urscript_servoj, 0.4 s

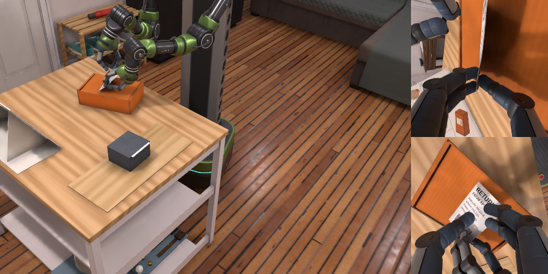R joints -4 7 121 -27 -96 -146, 514 -241 157, 0 0 -100, -76 64 0, 13, tips 0 -15 146, 12 14 147, -12 14 147. L joints -31 33 69 10 -95 -53, 586 -209 114, 6 -78 -62, -5 61 -79, 0, tips 0 5 145, 12 -8 146, -12 -8 146. Torso joints 607. Base. Camera 1876 619 1051, -75 -22 -63, -32 94 6
servoj([-0.0712, 0.1227, 2.1060, -0.4696, -1.6720, -2.5547]) # right
rq_move(229) # right
set_thumb([0.000, -0.015, 0.146]) # right
set_index([0.012, 0.014, 0.147]) # right
set_middle([-0.012, 0.014, 0.147]) # right
servoj([-0.5422, 0.5696, 1.2125, 0.1720, -1.6614, -0.9254]) # left
rq_move(255) # left
set_thumb([0.000, 0.005, 0.145]) # left
set_index([0.012, -0.008, 0.146]) # left
set_middle([-0.012, -0.008, 0.146]) # left
set_torso([0.607])
set_base([0.000, 0.000, 0.0000])

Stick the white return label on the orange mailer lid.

servoj([-0.0712, 0.1177, 2.0534, -0.4675, -1.6172, -2.5267]) # right
rq_move(228) # right
set_thumb([0.000, -0.016, 0.146]) # right
set_middle([-0.012, 0.015, 0.147]) # right
servoj([-0.5345, 0.5533, 1.2142, 0.1714, -1.6482, -0.9348]) # left
rq_move(254) # left
set_thumb([0.000, -0.002, 0.142]) # left
set_index([0.012, -0.001, 0.143]) # left
set_middle([-0.012, -0.001, 0.144]) # left
set_base([0.000, 0.000, 0.0002])
